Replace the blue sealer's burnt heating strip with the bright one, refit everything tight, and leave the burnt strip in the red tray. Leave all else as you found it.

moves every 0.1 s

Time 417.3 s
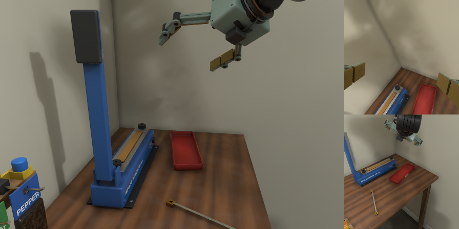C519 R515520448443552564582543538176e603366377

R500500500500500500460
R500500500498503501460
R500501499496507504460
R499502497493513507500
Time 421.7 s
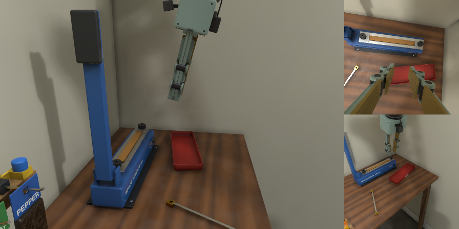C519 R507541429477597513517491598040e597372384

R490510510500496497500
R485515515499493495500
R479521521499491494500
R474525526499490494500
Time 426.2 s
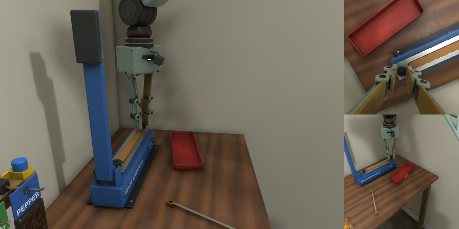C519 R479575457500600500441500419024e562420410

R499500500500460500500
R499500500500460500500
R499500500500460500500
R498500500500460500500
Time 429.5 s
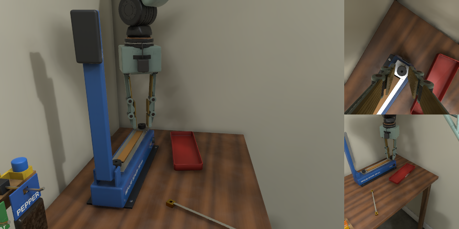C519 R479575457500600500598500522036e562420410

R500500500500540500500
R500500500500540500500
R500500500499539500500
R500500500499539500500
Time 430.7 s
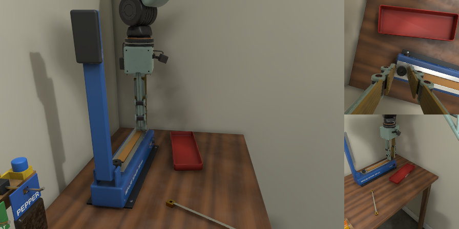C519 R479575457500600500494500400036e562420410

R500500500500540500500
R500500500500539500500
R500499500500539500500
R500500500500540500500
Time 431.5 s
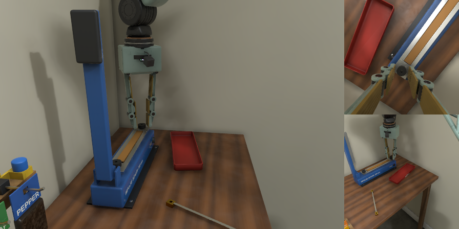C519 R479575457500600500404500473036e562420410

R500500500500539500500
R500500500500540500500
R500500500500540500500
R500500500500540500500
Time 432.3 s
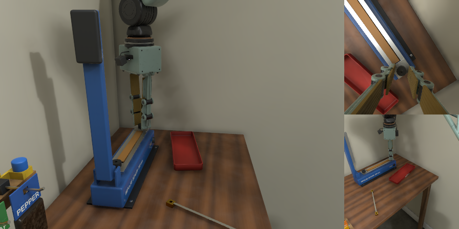C519 R479575457500600500442500581036e562420410

R500500500500539500500
R500499500500536500500
R500500500500530500484
R500501499500517500500
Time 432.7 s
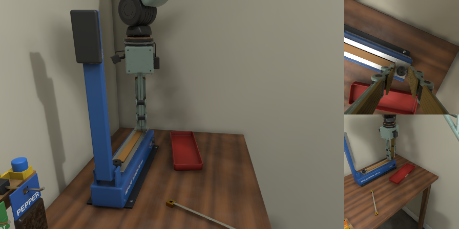C519 R479575457500600500493500600036e562420410

hold
R500500500
R500500500500500500500
hold
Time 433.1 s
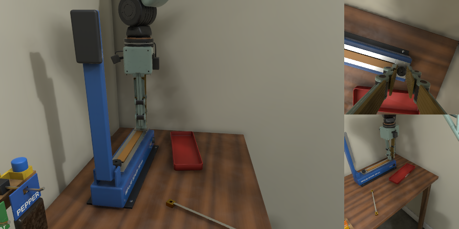C519 R479575457500600500498500600024e562420410

R500500500500497500495
R500500500500484500500
R500500500500472500500
R500499500500465500500
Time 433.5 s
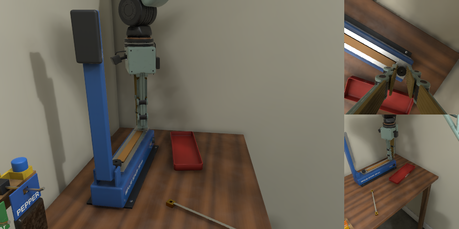C519 R479575457500600500475500597024e562420410

R500499500500461500500
R500499500500460500500
R500499500500461500500
R500499500500461500500
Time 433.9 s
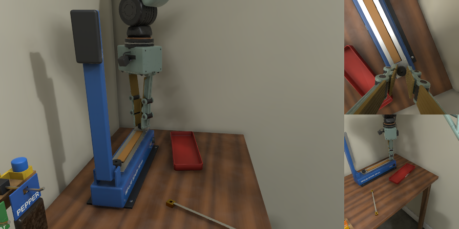C519 R479575457500600500424500565024e562420410

R500499500500460500500
R500499500500460500500
R500499500500460500500
R500499500500460500500
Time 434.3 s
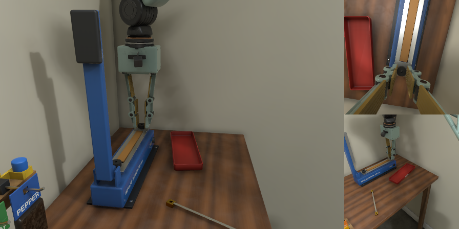C519 R479575457500600500400500502024e562420410

R500499500500460500500
R500499500500460500500
R500499500501460500500
R500499500501460500500
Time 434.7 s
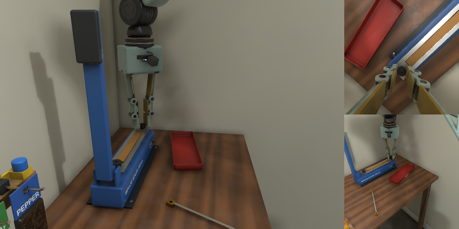C519 R479575457500600500413500450024e562420410

R500499500500460500500
R500499500500461499500
R500499500500461500500
R500500500500460500500
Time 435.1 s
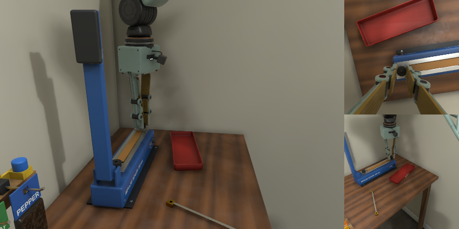C519 R479575457500600500465500406024e562420410

R500499500500460500500
R500499500500460500500
R500499500500461500500
R500499500500461500500
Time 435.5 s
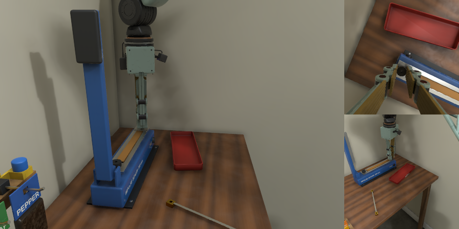C519 R479575457500600500526500403024e562421410

R500499500500460500500
R500499500500460500500
R500500499500460501500
R500500499500460501500
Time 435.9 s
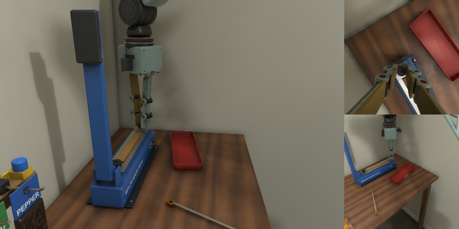C519 R479575457500600500577500436024e562420410

R500499500500460500500
R500499500501460500500
R500499500501460500500
R500499499500461500500
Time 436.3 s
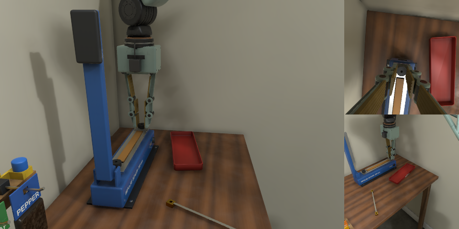C519 R479575457500600500600500493024e562420410

R500499499500460500500
R500499500500460500500
R500500500500460500500
R500500500500463500500
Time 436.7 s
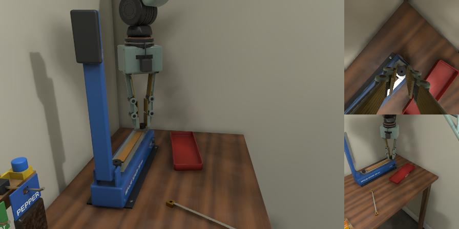C519 R479575457500600500589500545024e562420410

R500499499500466500500
R500499499500477500500
hold
hold
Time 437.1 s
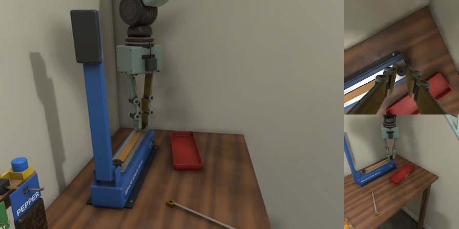C519 R479575457500600500569500573024e562420410

R500500500500500499512
hold
hold
hold
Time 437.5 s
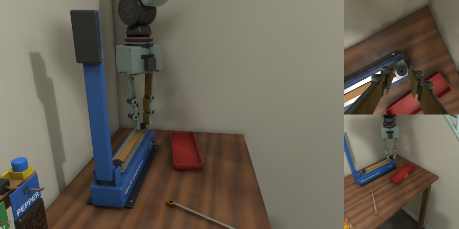C519 R479575457500600500568500573036e562420410

R500500500500501500500
R500500500500510500500
R500500500500524501500
R500500500500533500500
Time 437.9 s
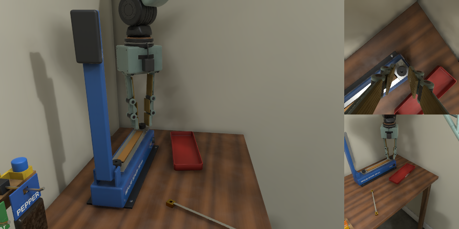C519 R479575457500600500584500554036e562420410

R500499500500538500500
R500500500500539500500
R501500500500540500500
R500500500500540500500
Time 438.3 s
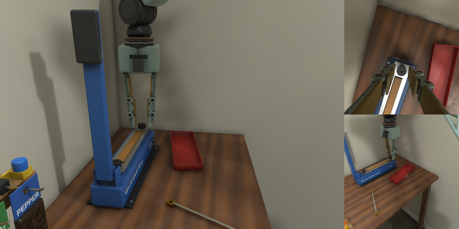C519 R479575457500600500600500496036e562420410

R500500500500540500500
R500500500500540500500
R500500500500539500500
R500500500500539500500
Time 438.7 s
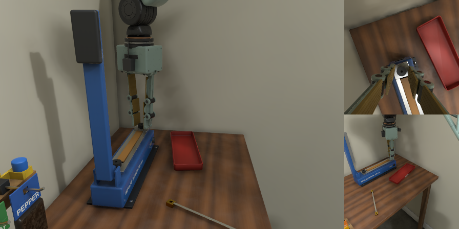C519 R479574457500600500580500439036e562420410

R500500500500540500500
R500500500500540500500
R500500500500540500500
R500500500500540500500
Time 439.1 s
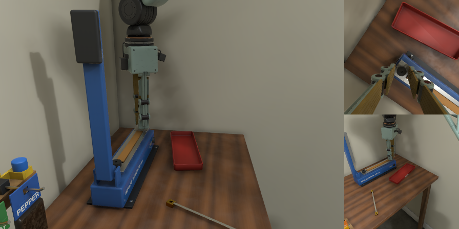C519 R479574457500600500529500404036e562420410

R500500500500539500500
R500500500500539500500
R500500499500540500500
R500500500500540500500
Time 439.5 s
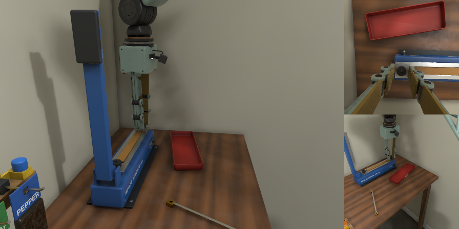C519 R479575457500600500469500405036e562420410

R500500500500540500500
R500500500500540500500
R500500500500539500500
R500500500500540500500
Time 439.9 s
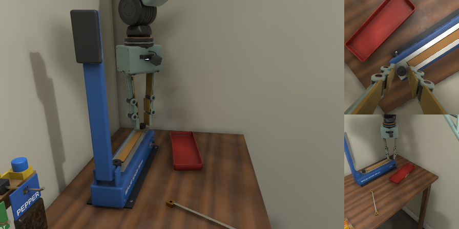C519 R479574457500600500420500441036e562420410

R500500500500540500500
R500500500500539500500
R500500500500540500500
R500500500500540500500
